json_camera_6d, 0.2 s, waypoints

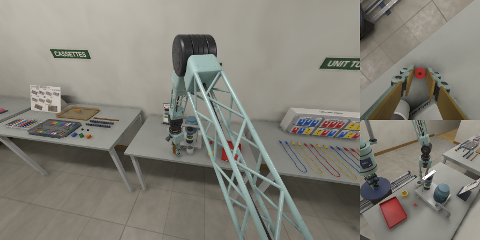R -34 271 1011, 0 81 58, -56 -48 67, 33. Camera 834, 0 -81 -58
{"arm": {"position": [-0.034, 0.271, 1.011], "rotation": [-0.826, 0.326, -0.460, -0.564, -0.481, 0.671], "gripper": 0.033}}

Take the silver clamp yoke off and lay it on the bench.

{"arm": {"position": [-0.034, 0.266, 1.007], "rotation": [-0.831, 0.322, -0.454, -0.556, -0.484, 0.675], "gripper": 0.048}}
